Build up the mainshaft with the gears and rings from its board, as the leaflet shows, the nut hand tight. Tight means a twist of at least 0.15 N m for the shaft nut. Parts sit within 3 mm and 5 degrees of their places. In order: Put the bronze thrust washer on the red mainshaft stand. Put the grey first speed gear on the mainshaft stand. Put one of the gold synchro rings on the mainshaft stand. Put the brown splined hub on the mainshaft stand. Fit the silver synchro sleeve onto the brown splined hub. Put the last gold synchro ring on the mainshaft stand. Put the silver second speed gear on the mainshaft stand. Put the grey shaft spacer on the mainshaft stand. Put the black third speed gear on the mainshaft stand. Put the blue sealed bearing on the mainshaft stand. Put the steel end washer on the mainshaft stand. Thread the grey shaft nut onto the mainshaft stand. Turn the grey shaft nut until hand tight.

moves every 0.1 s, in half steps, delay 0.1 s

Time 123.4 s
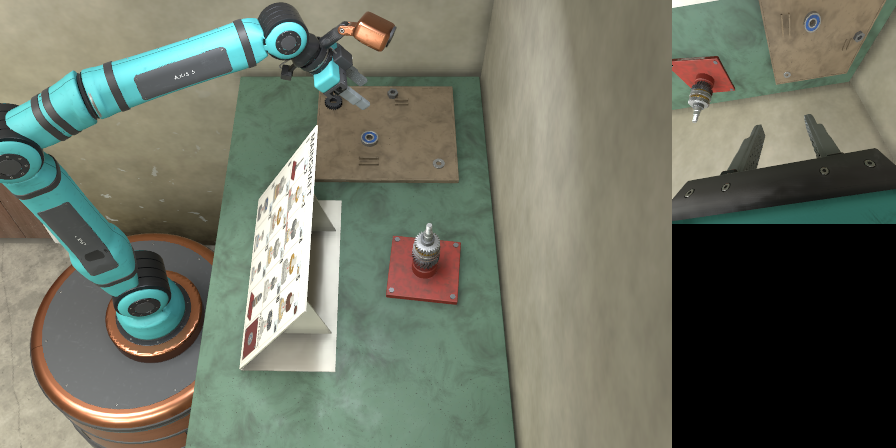C556 R507781518564576505491501600057

R461582613504458499500
R461588610504460500500
R464594602504462500500
R464598598502464500503
R467604592502466500500
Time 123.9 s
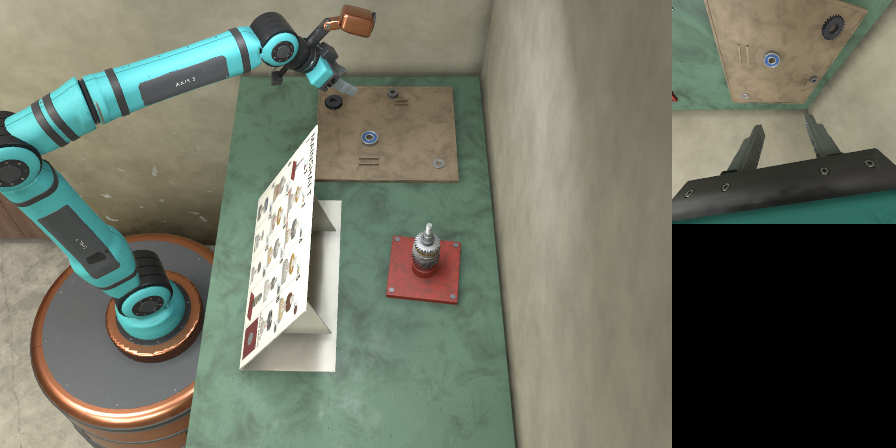C556 R499798543560576525461501592057

R466606589502470500500
R469608584502474500500
R472606580502478500500
R475596568
R480580557
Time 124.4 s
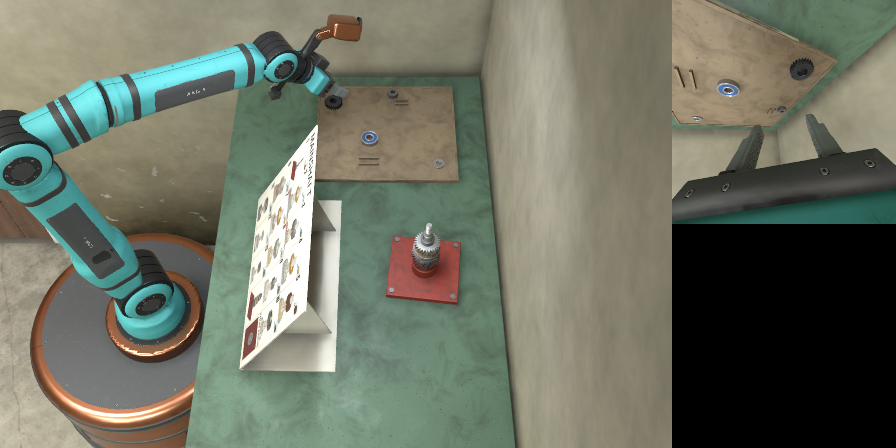C556 R492821563554575538442501581060

R484560541
R488546532
R492528520
R494518513
hold
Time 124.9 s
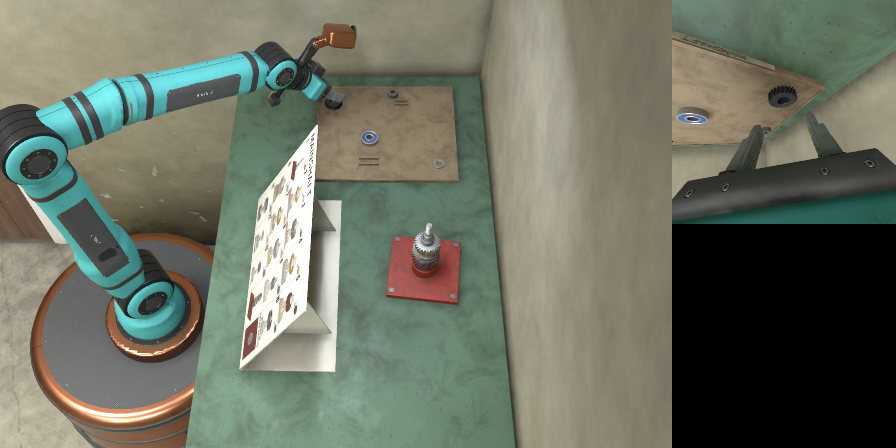C556 R489835572553575539440500580060

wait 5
R499498498
hold
hold
hold
R502504501
R505514504
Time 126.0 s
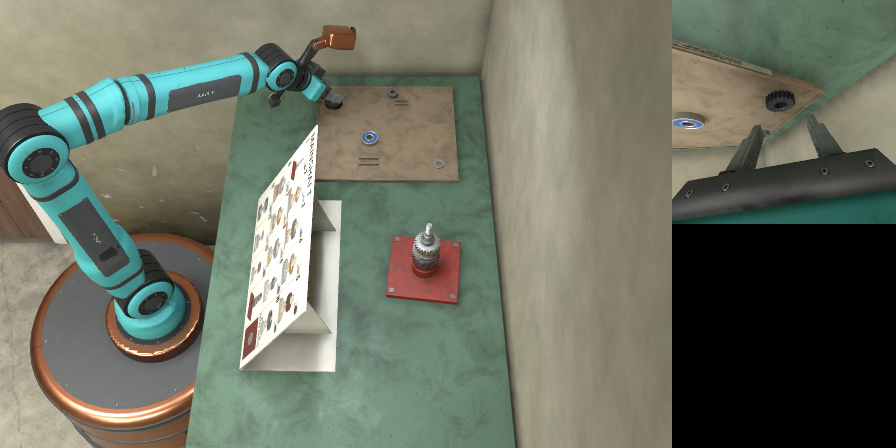C556 R489836573552575540440500580060

R508528507
R508536507
R505536506
R501528502
R498520499
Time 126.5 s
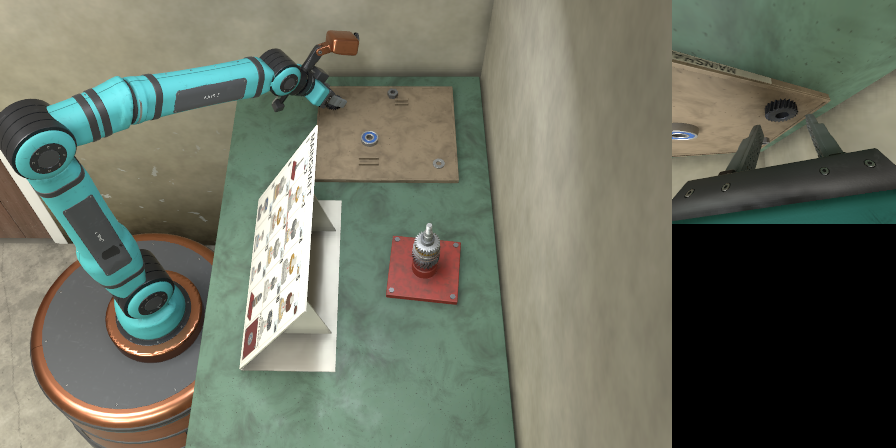C556 R491842574552575540440500580060

R499512498
hold
R498500499
R498498499
hold
hold
